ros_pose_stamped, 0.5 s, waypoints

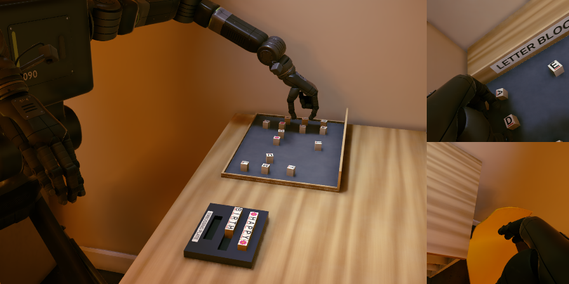R 412 -249 245, 0 0 -100, 100 0 0, 96, tips 15 -12 123, 21 106 124, 4 106 125, -13 107 122, -28 104 102. L 387 673 62, 0 0 -100, -88 -48 0, 21, tips 15 -22 124, 15 -73 125, 6 -43 73, -10 -40 66, -22 -39 59. Base. Camera 1027 -663 619, -54 74 -41, 81 59 0
right_pose: {position: {x: 0.4121, y: -0.2490, z: 0.2454}, orientation: {x: -0.707, y: -0.707, z: 0.001, w: 0.000}}
right_gripper: {position: 0.0960}
right_thumb: {thumb_x: 0.0150, thumb_y: -0.0120, thumb_z: 0.1231}
right_index: {index_x: 0.0211, index_y: 0.1056, index_z: 0.1242}
right_middle: {middle_x: 0.0040, middle_y: 0.1063, middle_z: 0.1253}
right_ring: {ring_x: -0.0125, ring_y: 0.1067, ring_z: 0.1216}
right_little: {little_x: -0.0281, little_y: 0.1044, little_z: 0.1022}
left_pose: {position: {x: 0.3874, y: 0.6727, z: 0.0619}, orientation: {x: 0.859, y: -0.511, z: 0.001, w: 0.001}}
left_gripper: {position: 0.0210}
left_thumb: {thumb_x: 0.0150, thumb_y: -0.0218, thumb_z: 0.1241}
left_index: {index_x: 0.0150, index_y: -0.0726, index_z: 0.1255}
left_middle: {middle_x: 0.0059, middle_y: -0.0432, middle_z: 0.0735}
left_ring: {ring_x: -0.0101, ring_y: -0.0399, ring_z: 0.0660}
left_little: {little_x: -0.0217, little_y: -0.0394, little_z: 0.0593}
base: {forward: 0.0000, left: 0.0000, turn_left: 0.000}

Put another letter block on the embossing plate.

right_pose: {position: {x: 0.4119, y: -0.2493, z: 0.2454}, orientation: {x: -0.707, y: -0.707, z: 0.002, w: 0.000}}
left_pose: {position: {x: 0.3863, y: 0.6781, z: 0.0604}, orientation: {x: 0.860, y: -0.510, z: 0.001, w: -0.002}}
left_gripper: {position: 0.0211}
left_thumb: {thumb_x: 0.0152, thumb_y: -0.0219, thumb_z: 0.1242}
left_index: {index_x: 0.0152, index_y: -0.0730, index_z: 0.1255}
left_middle: {middle_x: 0.0058, middle_y: -0.0436, middle_z: 0.0730}
left_ring: {ring_x: -0.0102, ring_y: -0.0401, ring_z: 0.0653}
left_little: {little_x: -0.0214, little_y: -0.0394, little_z: 0.0587}
base: {forward: 0.0001, left: -0.0002, turn_left: 0.000}
